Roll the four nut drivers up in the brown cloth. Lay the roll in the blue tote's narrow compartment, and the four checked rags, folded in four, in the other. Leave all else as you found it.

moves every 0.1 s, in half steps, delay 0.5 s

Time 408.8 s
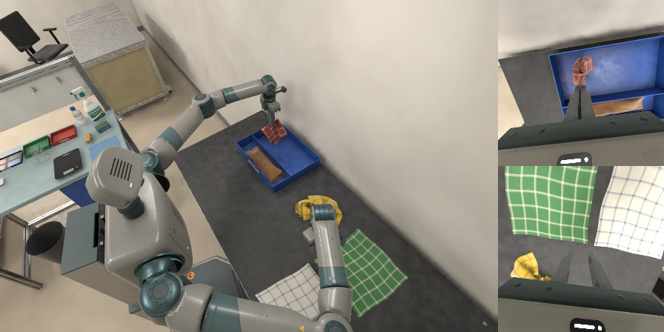C549 R535760355500600500414499449038e523691271 L500748532500600500551500414003e419680503

L535496433
L532500441
L528506445
L525510451
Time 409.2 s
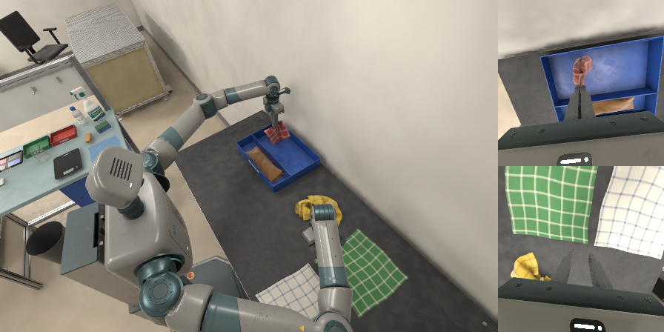C549 R535760355500600500414499449038e523691271 L505745523500600500551500414003e423680501

L522516456
L512524472
L503530489
L491532508
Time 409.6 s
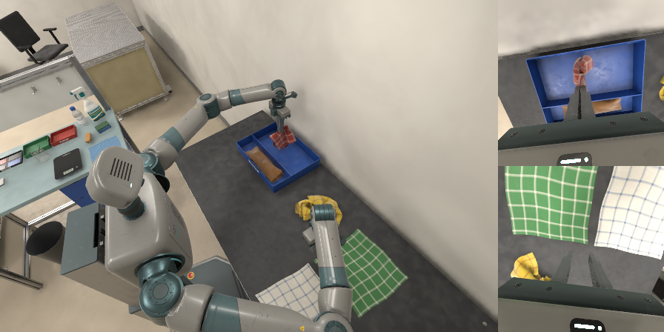C549 R535760355500600500414499449038e523691271 L512744512500600500551500414003e427679499

L486532520
L483530525
L483528525499498499500
L484526524
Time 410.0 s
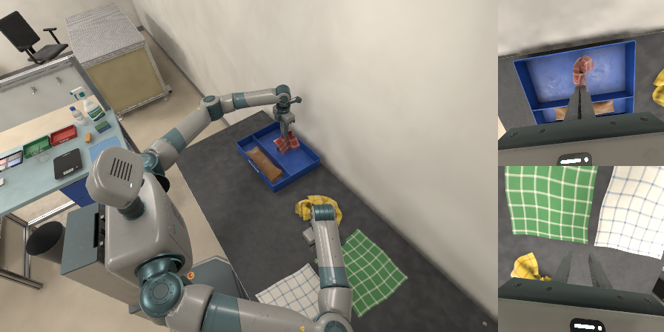C549 R535760355500600500414499449038e523691271 L515748506500600500551500414003e430682497

L481526524496500499500
L483524525494500497500
L483524525493500496500
L481524527492500494500
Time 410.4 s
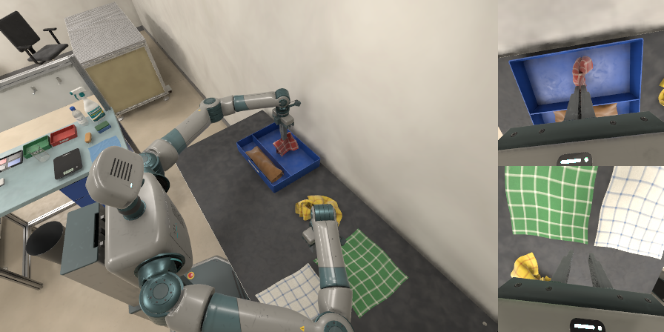C549 R535760355500600500414500449038e523691271 L514754509500600500551500414003e428684498

L481524524492500494500
L483522525492500494500
L483522525492500494500
L483522525492500494500
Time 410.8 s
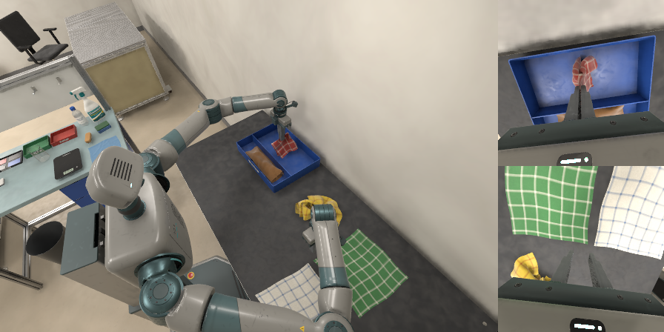C549 R535760355500600500414499449038e523691271 L511759514501600497551497414003e426687499

L483522525492498494500
L483524525492498494500
L481522524492500494500
L483522525492500494500
